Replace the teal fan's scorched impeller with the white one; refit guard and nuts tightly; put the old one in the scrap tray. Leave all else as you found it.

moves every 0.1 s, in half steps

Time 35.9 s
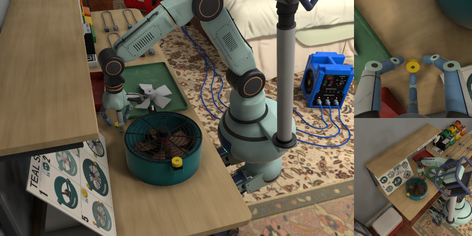C539 R451692480500600500435500424046t500470646i528516646m473516647e524589508

R500410500500524500500
R502394496500546500500
R510386482500568500500
R525394467500584500500
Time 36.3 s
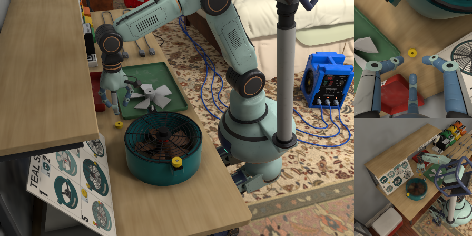C539 R452669479499600500415499447045t500470646i526515646m473516647e531585509

R544418441500598500500
R560444418500606500500
R568474406500608500500
R570492403498610501500
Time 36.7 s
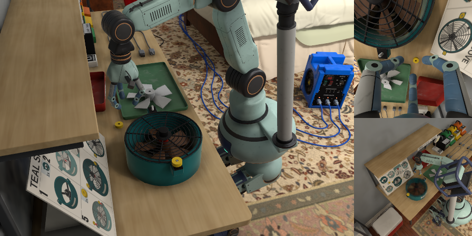C539 R463656463499600501402499520045t500470646i526515646m473516647e537583508

R572500402497612499500
R573502403497610499500
R572502402497608499500
R574502398497604499500
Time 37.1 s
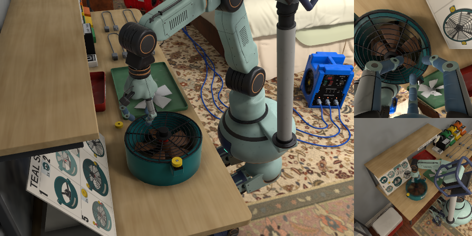C539 R479656442500600501448499586045t500470646i526515646m473516647e539583504

R574502398497596499500
R570502403498582501500
R569502408497562499500
R565502413497540499500
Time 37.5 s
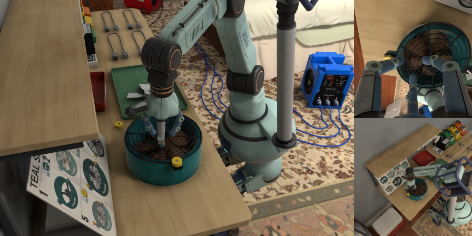C539 R495656420500600500507500600045t500470646i526515646m473516647e539585495

R553500429497520499500
R538500447
R519500473499500498500
R505502492
